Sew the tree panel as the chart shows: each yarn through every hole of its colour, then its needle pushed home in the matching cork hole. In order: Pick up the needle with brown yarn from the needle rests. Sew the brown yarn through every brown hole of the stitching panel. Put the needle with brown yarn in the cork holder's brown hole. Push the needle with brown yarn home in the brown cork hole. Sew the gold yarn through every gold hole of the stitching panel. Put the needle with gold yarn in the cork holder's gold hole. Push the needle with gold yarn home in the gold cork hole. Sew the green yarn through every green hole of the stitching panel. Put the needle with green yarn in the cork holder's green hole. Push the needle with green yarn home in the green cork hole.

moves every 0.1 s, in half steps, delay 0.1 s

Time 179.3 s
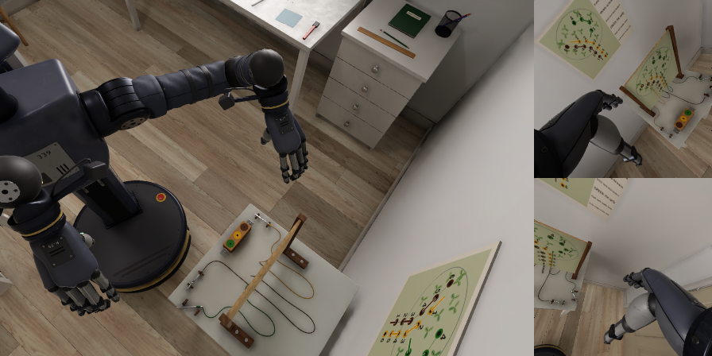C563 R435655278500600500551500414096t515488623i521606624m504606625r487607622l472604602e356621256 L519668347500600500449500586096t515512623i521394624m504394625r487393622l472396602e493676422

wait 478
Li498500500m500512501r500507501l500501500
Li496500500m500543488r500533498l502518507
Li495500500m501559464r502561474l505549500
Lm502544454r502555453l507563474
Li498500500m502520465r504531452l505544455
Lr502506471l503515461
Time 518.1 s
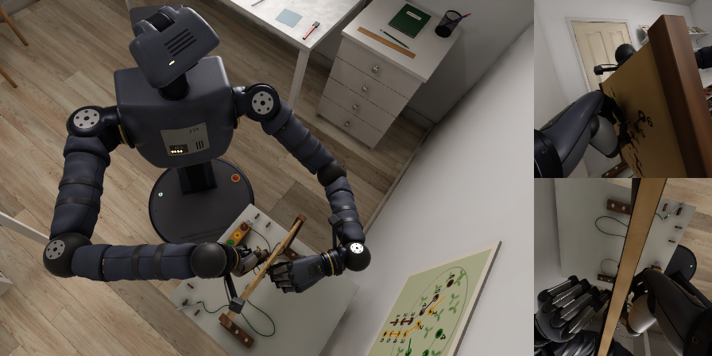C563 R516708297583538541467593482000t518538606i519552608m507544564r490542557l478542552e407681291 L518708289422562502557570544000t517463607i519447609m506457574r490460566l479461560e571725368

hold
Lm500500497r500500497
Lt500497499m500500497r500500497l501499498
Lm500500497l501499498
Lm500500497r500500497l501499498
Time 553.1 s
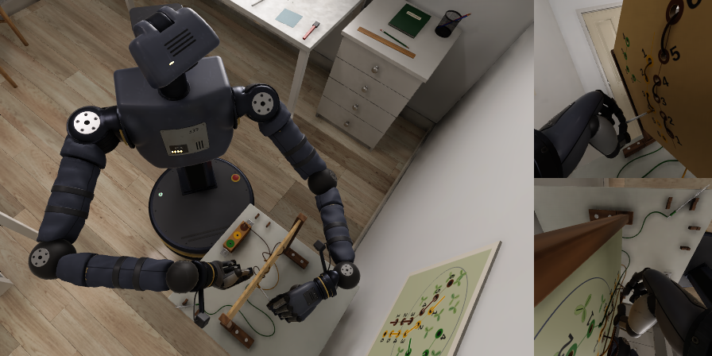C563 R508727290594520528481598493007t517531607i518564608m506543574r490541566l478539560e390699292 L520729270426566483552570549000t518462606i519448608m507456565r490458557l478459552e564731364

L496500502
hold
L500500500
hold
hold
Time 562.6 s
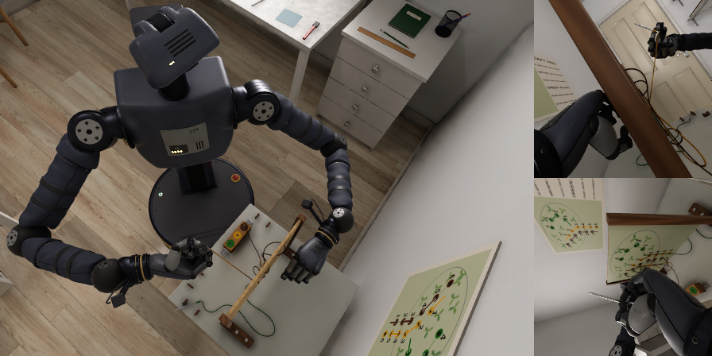C563 R478681299565459564573555460000t517537606i519551608m507544568r490541560l479540554e361719309 L529722287445565447540576551008t518469606i518436608m506457574r490460566l478461559e577731398

R447428521495496488500t501502499i501496498m500500499r499500499
R457446520m500500501r500500501
R481474511l500499501
hold
hold
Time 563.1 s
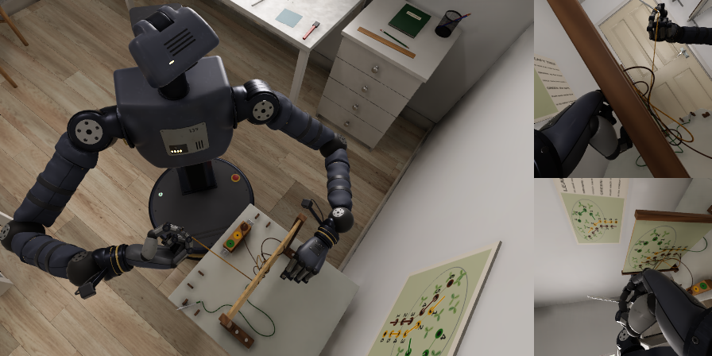C563 R469668303560456567579547460000t518537606i519551609m507544567r490541560l478540554e357718311 L529721287445565447540576551008t518469606i518436608m506457574r490460566l478461559e577731398

hold
hold
hold
hold
hold
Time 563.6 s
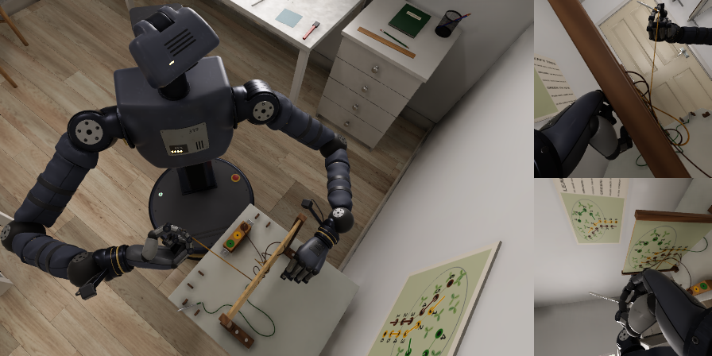C563 R469668302560456567579547460000t518537606i520551608m507544567r490542560l478540555e357718311 L529722287445565447540576551008t518469606i518436608m506457574r490460566l478461559e577731398

hold
hold
hold
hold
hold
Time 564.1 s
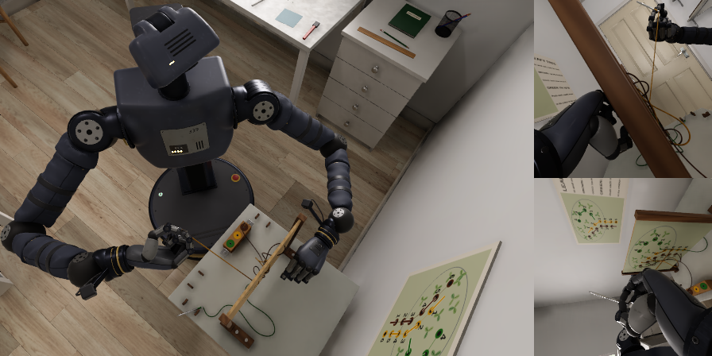C563 R469668302560456567579547460000t518537606i520551608m507544567r490542560l478540555e357718311 L529722287445565447540576551008t518469606i518436608m506457574r490460566l478461559e577731398

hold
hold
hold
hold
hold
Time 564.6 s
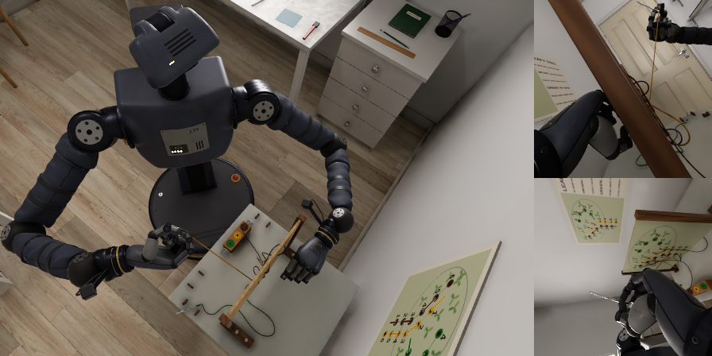C563 R469668302560456567579547460000t518537606i520551608m507544567r490542560l478540555e357718311 L529722287445565447540576551008t518469606i518436608m506457574r490460566l478461559e577731398

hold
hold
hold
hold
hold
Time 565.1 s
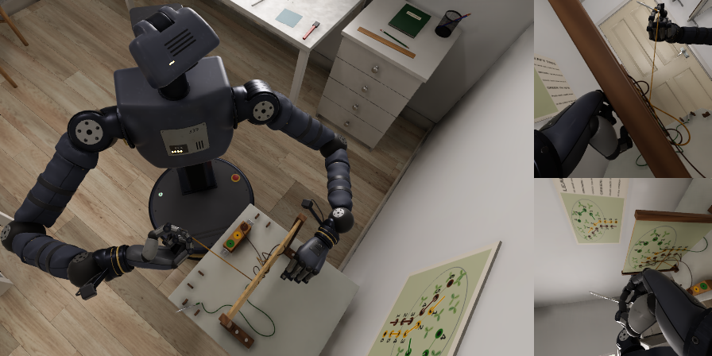C563 R469668302560456567579547460000t518537606i520551608m507544567r490542560l478540555e357718311 L529722287445565447540576551008t518469606i518436608m506457574r490460566l478461559e577731398

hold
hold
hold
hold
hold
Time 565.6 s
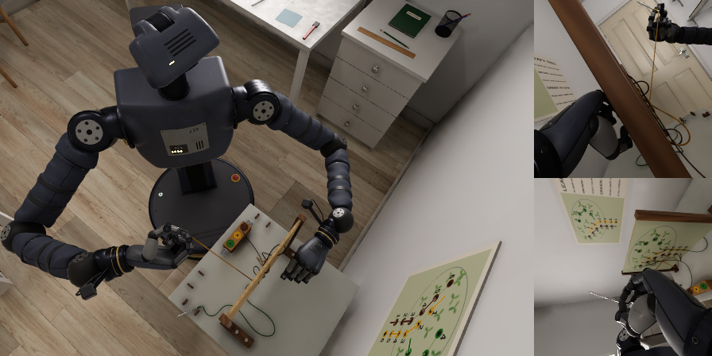C563 R469668302560456567579547460000t518537606i520551608m507544567r490542560l478540555e357718311 L529722287445565447540576551008t518469606i518436608m506457574r490460566l478461559e577731398

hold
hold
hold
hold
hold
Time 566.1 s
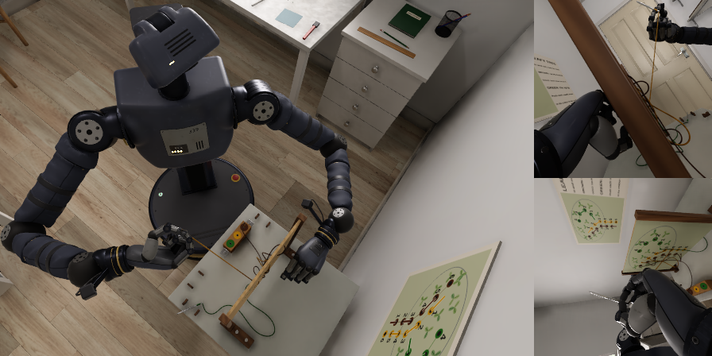C563 R469668302560456567579547460000t518537606i520551608m507544567r490542560l478540555e357718311 L529722287445565447540576551008t518469606i518436608m506457574r490460566l478461559e577731398

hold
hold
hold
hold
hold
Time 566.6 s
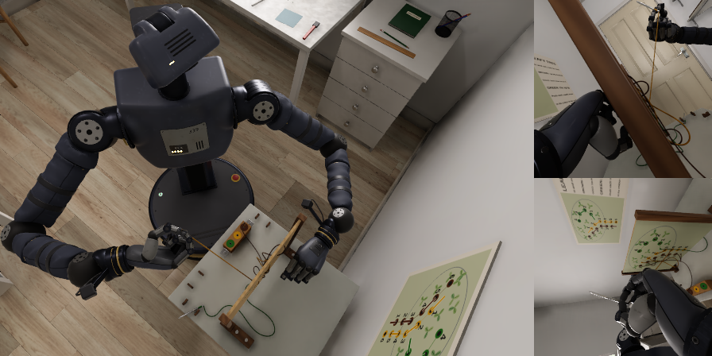C563 R469668302560456567579547460000t518537606i520551608m507544567r490542560l478540555e357718311 L529722287445565447540576551008t518469606i518436608m506457574r490460566l478461559e577731398

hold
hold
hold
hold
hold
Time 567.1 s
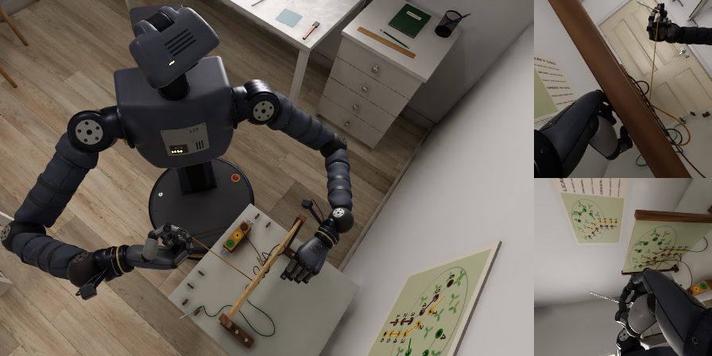C563 R469668302560456567579547460000t518537606i520551608m507544567r490542560l478540555e357718311 L529722287445565447540576551008t518469606i518436608m506457574r490460566l478461559e577731398

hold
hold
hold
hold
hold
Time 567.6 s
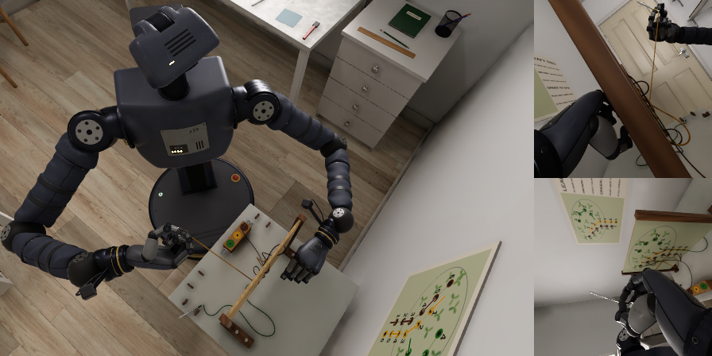C563 R469668302560456567579547460000t518537606i520551608m507544567r490542560l478540555e357718311 L529722287445565447540576551008t518469606i518436608m506457574r490460566l478461559e577731398

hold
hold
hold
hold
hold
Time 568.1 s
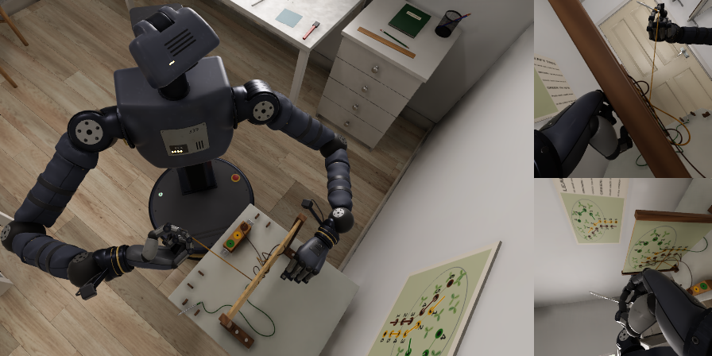C563 R469668302560456567579547460000t518537606i520551608m507544567r490542560l478540555e357718311 L529722287445565447540576551008t518469606i518436608m506457574r490460566l478461559e577731398

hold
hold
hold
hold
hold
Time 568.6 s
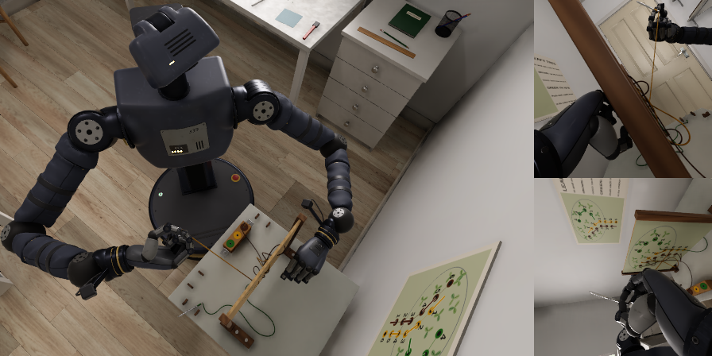C563 R469668302560456567579547460000t518537606i520551608m507544567r490542560l478540555e357718311 L529722287445565447540576551008t518469606i518436608m506457574r490460566l478461559e577731398

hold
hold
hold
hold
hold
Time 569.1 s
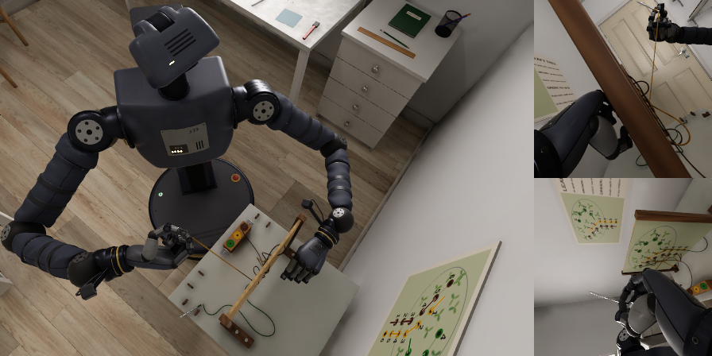C563 R469668302560456567579547460000t518537606i520551608m507544567r490542560l478540555e357718311 L529722287445565447540576551008t518469606i518436608m506457574r490460566l478461559e577731398

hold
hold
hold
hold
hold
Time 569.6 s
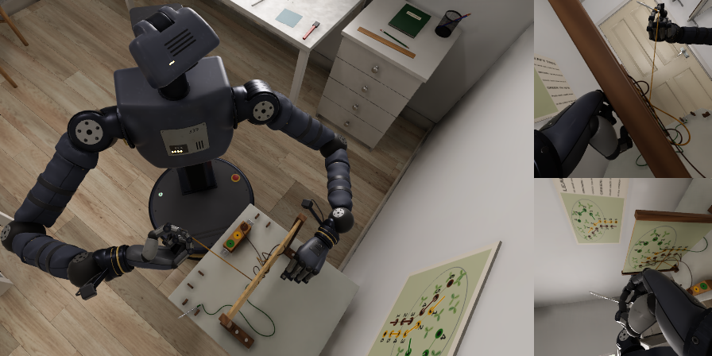C563 R469668302560456567579547460000t518537606i520551608m507544567r490542560l478540555e357718311 L529722287445565447540576551008t518469606i518436608m506457574r490460566l478461559e577731398

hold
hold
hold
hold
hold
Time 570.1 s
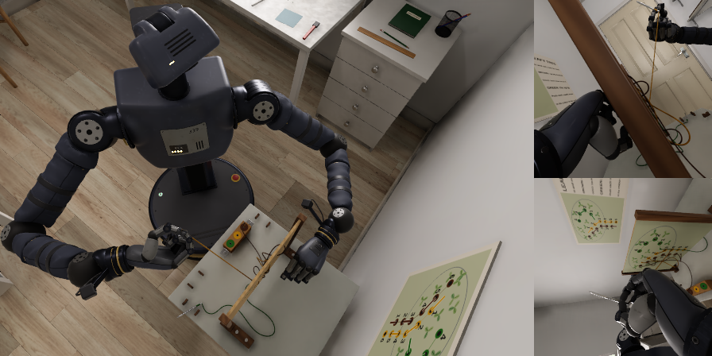C563 R469668302560456567579547460000t518537606i520551608m507544567r490542560l478540555e357718311 L529722287445565447540576551008t518469606i518436608m506457574r490460566l478461559e577731398

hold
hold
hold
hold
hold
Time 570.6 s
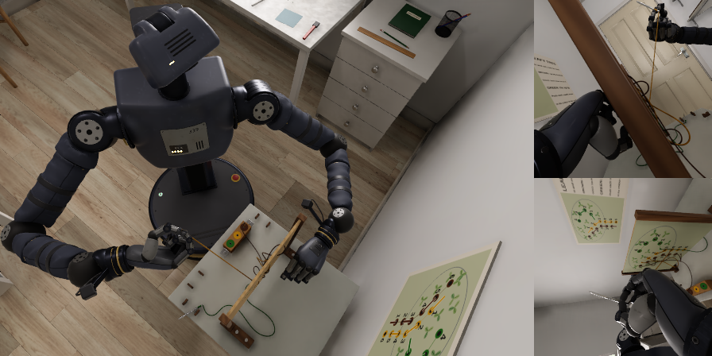C563 R469668302560456567579547460000t518537606i520551608m507544567r490542560l478540555e357718311 L529722287445565447540576551008t518469606i518436608m506457574r490460566l478461559e577731398

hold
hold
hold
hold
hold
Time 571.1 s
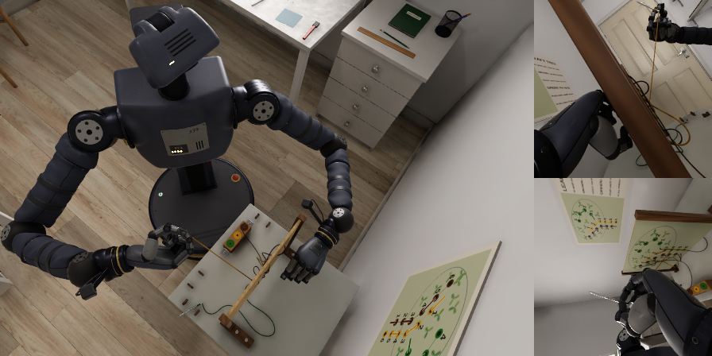C563 R469668302560456567579547460000t518537606i520551608m507544567r490542560l478540555e357718311 L529722287445565447540576551008t518469606i518436608m506457574r490460566l478461559e577731398

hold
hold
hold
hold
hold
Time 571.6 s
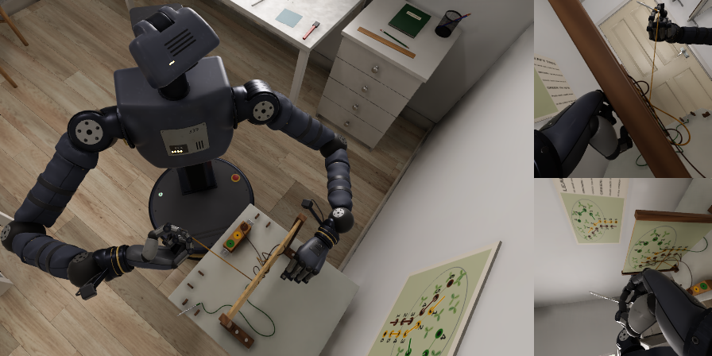C563 R469668302560456567579547460000t518537606i520551608m507544567r490542560l478540555e357718311 L529722287445565447540576551008t518469606i518436608m506457574r490460566l478461559e577731398

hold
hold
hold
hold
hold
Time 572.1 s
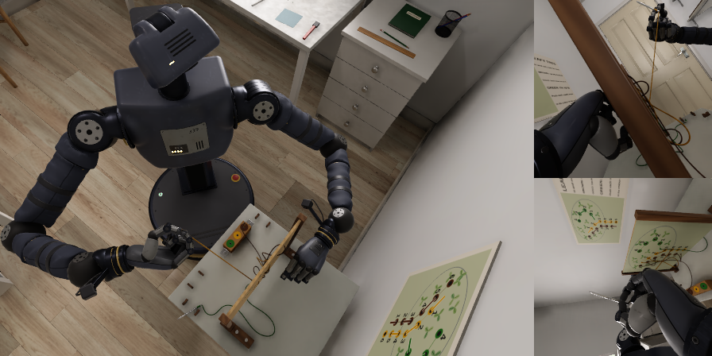C563 R469668302560456567579547460000t518537606i520551608m507544567r490542560l478540555e357718311 L529722287445565447540576551008t518469606i518436608m506457574r490460566l478461559e577731398

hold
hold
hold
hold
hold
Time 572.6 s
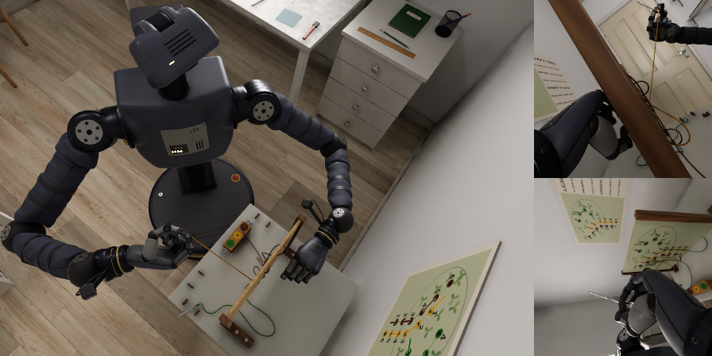C563 R469668302560456567579547460000t518537606i520551608m507544567r490542560l478540555e357718311 L529722287445565447540576551008t518469606i518436608m506457574r490460566l478461559e577731398

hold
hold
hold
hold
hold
